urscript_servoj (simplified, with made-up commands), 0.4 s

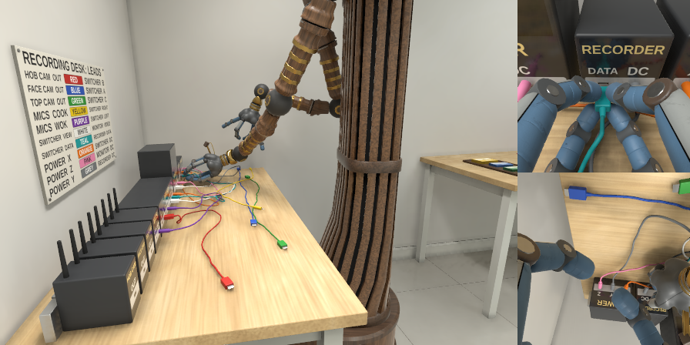R joints -17 -24 29 130 15 -83 -66, 469 -355 189, 43 0 -90, 45 87 22, 33, tips 0 -26 163, 146 0 157, 0 26 163, -145 0 158. L joints -39 28 -26 32 -71 -61 -108, 715 -128 52, 92 21 -32, 38 -64 67, 15, tips 0 17 179, 17 1 179, 0 -18 179, -17 0 179. Torso joints 600. Base. Camera 255 1334 436, 7 -97 -25, -100 -6 -3
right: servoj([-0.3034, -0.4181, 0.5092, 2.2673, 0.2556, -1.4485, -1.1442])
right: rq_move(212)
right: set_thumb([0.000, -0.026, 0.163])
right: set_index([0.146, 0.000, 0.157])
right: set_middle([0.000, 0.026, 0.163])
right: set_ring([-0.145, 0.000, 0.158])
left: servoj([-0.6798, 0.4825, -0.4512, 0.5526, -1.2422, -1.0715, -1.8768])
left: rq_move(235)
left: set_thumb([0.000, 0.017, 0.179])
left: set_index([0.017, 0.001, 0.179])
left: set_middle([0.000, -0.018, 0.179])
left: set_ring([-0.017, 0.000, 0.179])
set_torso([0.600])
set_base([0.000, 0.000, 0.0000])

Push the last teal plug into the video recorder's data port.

right: rq_move(211)
right: set_index([0.145, 0.000, 0.158])
right: set_middle([0.000, 0.027, 0.163])
left: servoj([-0.7038, 0.5317, -0.4593, 0.4409, -1.2524, -1.0625, -1.8117])
left: rq_move(254)
left: set_thumb([0.000, 0.012, 0.177])
left: set_index([0.010, 0.000, 0.175])
left: set_middle([0.000, -0.012, 0.176])
left: set_ring([-0.011, 0.000, 0.176])
set_base([0.000, 0.000, 0.0001])
